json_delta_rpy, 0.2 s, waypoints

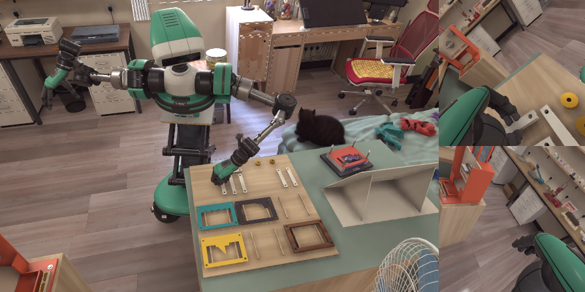R 327 -449 309, 0 0 -100, 76 -65 0, 96, tips 15 -12 123, 21 106 124, 4 106 125, -13 107 122, -28 104 102. L 466 233 33, 0 0 -100, -26 97 0, 12, tips 15 -33 124, 23 -59 125, 6 -60 125, -9 -40 58, -21 -40 53. Base. Camera 1248 294 925, -75 -7 -66, -9 100 0

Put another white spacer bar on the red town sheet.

{"right": {"position": {"x": -0.3, "y": -0.2, "z": 0.1}, "thumb": {"thumb_x": -0.1, "thumb_y": 0.0, "thumb_z": 0.0}, "middle": {"middle_x": -0.1, "middle_y": 0.0, "middle_z": 0.0}}, "left": {"position": {"x": -2.7, "y": 17.5, "z": 38.3}, "rotation": {"roll": 0.0, "pitch": 0.0, "yaw": 5.4}, "grip": 0.00, "thumb": {"thumb_x": 1.1, "thumb_y": -9.1, "thumb_z": -2.4}, "index": {"index_x": -0.7, "index_y": 5.4, "index_z": -1.8}, "middle": {"middle_x": -0.2, "middle_y": 4.8, "middle_z": -2.0}, "ring": {"ring_x": -0.5, "ring_y": -0.9, "ring_z": -1.3}, "little": {"little_x": 0.3, "little_y": -0.3, "little_z": -0.5}}, "base": {"forward": 0.1, "left": -0.1, "turn_left": 0.0}}
